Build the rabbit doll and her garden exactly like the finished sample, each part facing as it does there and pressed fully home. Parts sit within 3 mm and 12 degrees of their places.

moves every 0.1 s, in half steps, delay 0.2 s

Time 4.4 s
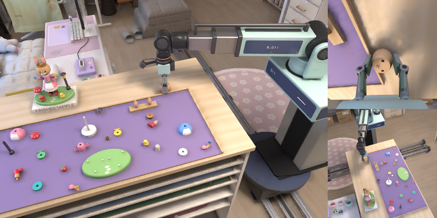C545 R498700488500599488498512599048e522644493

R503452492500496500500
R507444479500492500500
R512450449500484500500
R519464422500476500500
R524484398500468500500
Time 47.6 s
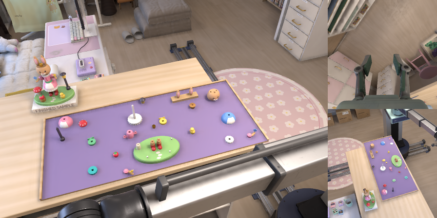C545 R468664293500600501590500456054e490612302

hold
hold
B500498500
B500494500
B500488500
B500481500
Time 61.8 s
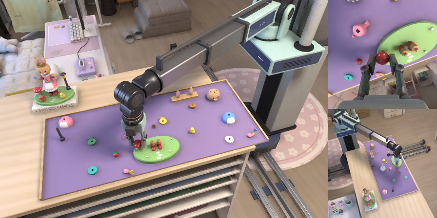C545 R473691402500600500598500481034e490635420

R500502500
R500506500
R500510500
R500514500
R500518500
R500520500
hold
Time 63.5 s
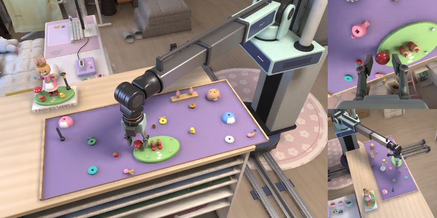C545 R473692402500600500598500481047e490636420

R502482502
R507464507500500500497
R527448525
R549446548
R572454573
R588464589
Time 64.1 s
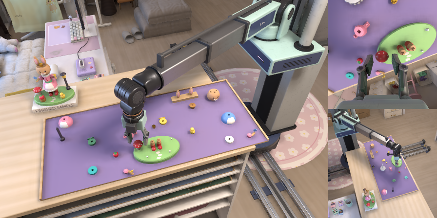C545 R475686404500600500598500481044e494630423

R597480598
R600490603
R602498603
R602504603
R602512603
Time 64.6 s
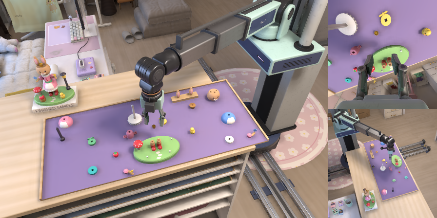C545 R494680424499600500598501481044e512626442

R600516603
R600522603
R599528601
R593536594
R584544585
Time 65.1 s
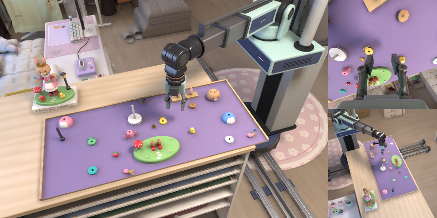C545 R512683442499600500598501481044e532630463

R565546564
R543542543
R521530523
hold
hold
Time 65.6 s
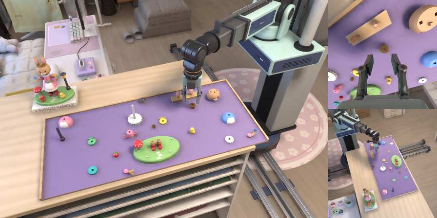C545 R526691457499600500598501481044e544637475

hold
hold
R502506500
R502514500
R502524500
R502530500
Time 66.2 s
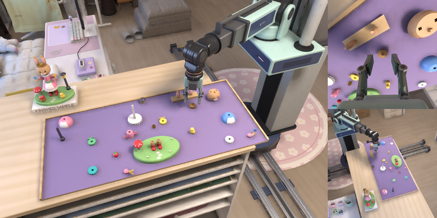C545 R527693457500600500598500481044e545638475

R502532500
R502528500
R500520500
R500514500
hold
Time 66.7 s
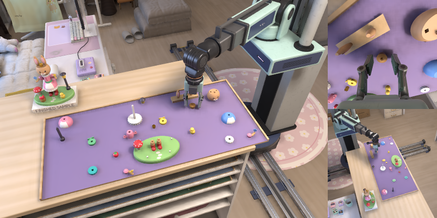C545 R527699457500600500598500481044e545643476

hold
hold
R500500500500500500460
R500500500500500500460
R500500500500500500460
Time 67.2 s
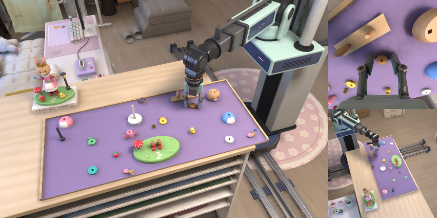C545 R527700457500600500598500481044e545643476

R500500500500500500469
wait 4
R498482498
R493464491
R477444471
R462434445
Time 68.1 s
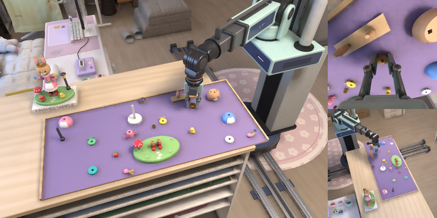C545 R527699457500600500598500481025e545642475

R445432421
R435438406502498502500
R426444396
R423452390
R421458388500498502500
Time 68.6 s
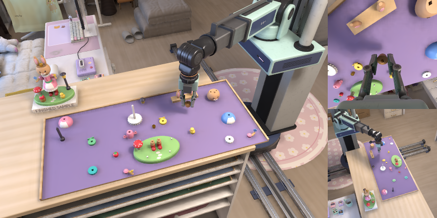C545 R519686445499600500598501481025e535631461

R421466388
R421474386500498504500
R419480386
R419488384
R419498384502498504500
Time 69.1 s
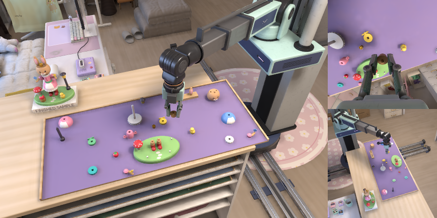C545 R501678420498600501598503483025e519625438

R419514386
R423532390
R433554405
R447570425
R467572454500500502500
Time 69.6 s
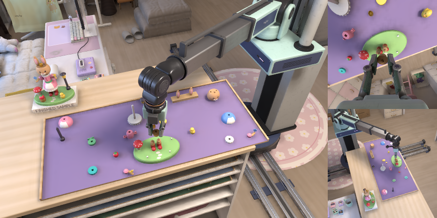C545 R487680399496600502599504484025e504627416

R483564476
R493542491
hold
hold
hold
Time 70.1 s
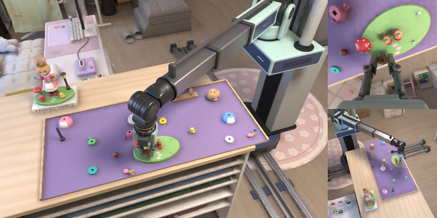C545 R482693392495600502599505484025e500637410

hold
R500502500498498500500
hold
R500506500498498502500
R500508500
R500510500
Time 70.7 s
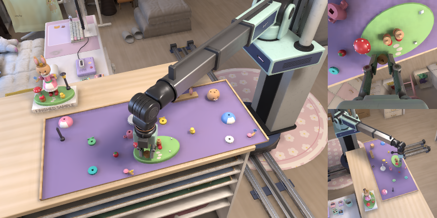C545 R482693391495600501599505484025e501638410

R500512500
R500512500
R500514500
hold
hold
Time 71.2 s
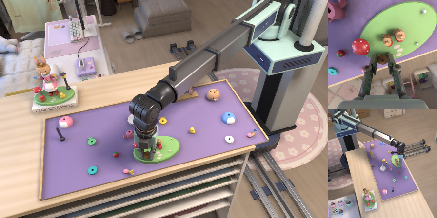C545 R482695391494600501599506485025e501640410

hold
R500502500
R500500500500498500513
hold
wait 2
R500496500
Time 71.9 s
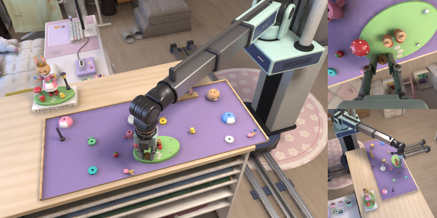C545 R482696391494600500599506485038e501640410

R500480500
R496460502
R473442505500500498500
R444436511500500496500
R407450517501502494500
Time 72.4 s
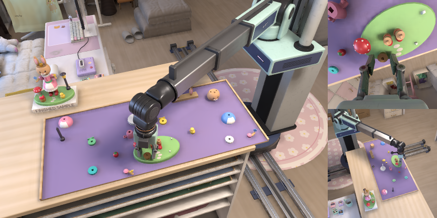C545 R481691392494600500599506486038e500636410

R380472524499502494500
R372502525499500494500
R376528525499500494500
R407544519
R440550511
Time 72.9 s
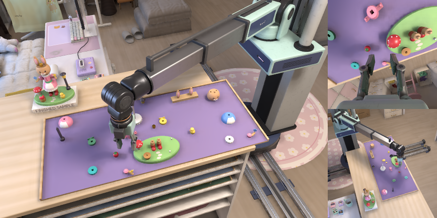C545 R460686396499600500599501485038e478631413

R471538507
hold
R498506500500500500500
hold
hold
